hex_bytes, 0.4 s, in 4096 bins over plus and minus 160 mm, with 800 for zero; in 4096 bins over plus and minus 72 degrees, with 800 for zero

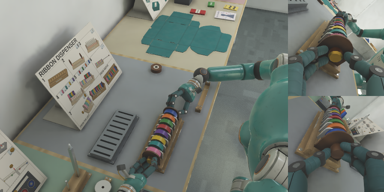R 119 918 890, -59 16 -79, -58 -77 27, 15, tips 0 -16 144, 12 15 146, -12 17 146. L 13 915 629, 46 18 87, 71 -67 -24, 29, tips 0 23 146, 12 -22 146, -12 -22 146. Base. Camera 1750, 0 68 73, 100 1 0

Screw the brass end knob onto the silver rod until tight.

8037FC8028077FE80BFFE8008177F48007EA8008007E97FE80A804811800800800F7780070C7968008AD7B78008C67B7800800800
